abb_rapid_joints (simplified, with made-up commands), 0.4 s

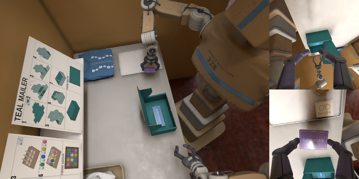R joints 87 69 -109 129 -71 -18 1, 267 -379 915, 7 -1 -100, -84 54 -6, 77, tips 0 -49 146, 0 45 146. L joints 75 37 -82 68 -68 32 -81, 430 167 978, -13 -70 -70, 92 -34 17, 26, tips 0 21 146, 0 -21 147. Torso joints 586. Base. Camera 643 197 1942, -17 -43 -89, -85 52 -9
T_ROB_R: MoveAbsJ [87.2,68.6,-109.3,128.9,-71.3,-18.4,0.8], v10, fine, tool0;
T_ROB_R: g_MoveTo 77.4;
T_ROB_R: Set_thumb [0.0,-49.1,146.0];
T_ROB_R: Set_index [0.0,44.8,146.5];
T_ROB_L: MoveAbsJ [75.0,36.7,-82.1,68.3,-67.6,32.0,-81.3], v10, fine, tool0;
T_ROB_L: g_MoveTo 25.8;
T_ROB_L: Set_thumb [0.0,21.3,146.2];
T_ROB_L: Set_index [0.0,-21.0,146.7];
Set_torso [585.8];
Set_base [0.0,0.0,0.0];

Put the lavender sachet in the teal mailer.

T_ROB_R: MoveAbsJ [89.9,44.5,-109.2,135.5,-71.1,-16.8,32.5], v400, fine, tool0;
T_ROB_R: g_MoveTo 61.3;
T_ROB_R: Set_thumb [0.0,-36.8,146.1];
T_ROB_R: Set_index [0.0,29.8,145.5];
T_ROB_L: Set_thumb [0.0,21.2,146.3];
T_ROB_L: Set_index [0.0,-21.3,147.0];
